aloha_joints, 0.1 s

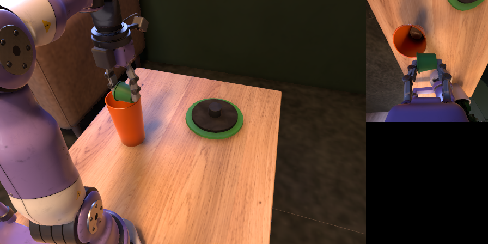R joints -12 1 101 1 79 16, 269 57 203, -1 -1 -100, -9 -100 1, 39. Camera -89 -204 529, 67 24 -71, 32 -95 -3
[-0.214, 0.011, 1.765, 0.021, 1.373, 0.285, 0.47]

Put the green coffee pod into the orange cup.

[-0.280, 0.127, 1.600, 0.006, 1.418, 0.262, 0.41]
